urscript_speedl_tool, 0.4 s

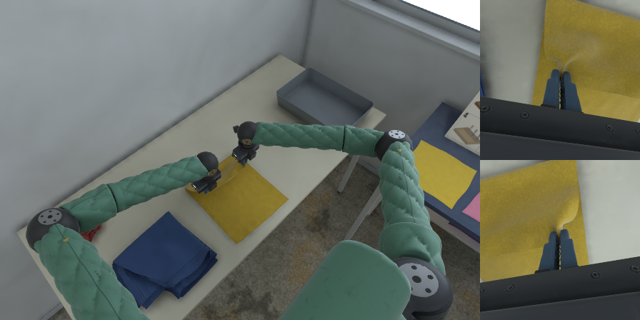R 10 1131 818, -8 99 9, 73 0 68, 4. L -141 1132 677, -8 99 9, 74 0 68, 4. Base. Camera 1219, 0 81 59, 100 1 0

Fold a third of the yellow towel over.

speedl(in_tool([-0.078, 0.001, 0.077, 0.01, -0.16, -0.01]), a=5) # right
rq_move(255) # right
speedl(in_tool([-0.078, 0.000, 0.074, 0.01, -0.17, -0.01]), a=5) # left
rq_move(255) # left
set_base([0.000, 0.000, 0.000])
